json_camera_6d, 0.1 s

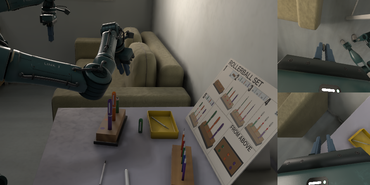R -59 -88 1192, 21 65 73, 88 20 -43, 20. L -444 -275 1439, -5 92 38, 7 38 -92, 11. Base. Camera 548, 5 -92 -39
{"right": {"position": [-0.059, -0.088, 1.192], "rotation": [0.423, -0.733, 0.532, 0.882, 0.201, -0.426], "gripper": 0.020}, "left": {"position": [-0.444, -0.275, 1.439], "rotation": [0.997, 0.019, 0.081, 0.067, 0.385, -0.921], "gripper": 0.011}, "base": [0.000, 0.000, 0.000]}

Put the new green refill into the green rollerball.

{"right": {"position": [-0.059, -0.087, 1.192], "rotation": [0.424, -0.733, 0.532, 0.882, 0.202, -0.425], "gripper": 0.020}, "left": {"position": [-0.443, -0.275, 1.438], "rotation": [0.996, 0.021, 0.081, 0.067, 0.386, -0.920], "gripper": 0.000}, "base": [0.000, -0.011, -0.084]}
